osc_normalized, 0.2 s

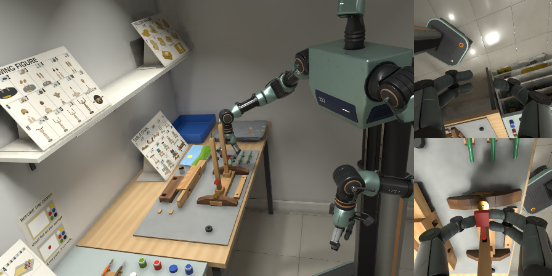R 378 -550 102, 9 8 -99, -80 60 -3, 17, tips 0 -18 129, 12 16 131, -12 16 131. L 306 279 178, 7 -4 -100, 83 55 3, 32, tips 0 25 130, 12 -24 131, -12 -24 131. Base. Camera 843 981 992, -21 -88 -42, -94 30 -15

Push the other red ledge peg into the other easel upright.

[0.006, 0.013, 0.017, 0.000, 0.000, 0.000, 0.97, 0.000, 0.017, -0.008, 0.000, -0.017, -0.015, 0.000, -0.013, -0.006, 0.000, 0.000, 0.000, 0.000, 0.000, 0.000, 0.50, 0.000, 0.000, 0.000, 0.000, 0.000, 0.000, 0.000, 0.000, 0.000, 0.000, 0.000, 0.000]
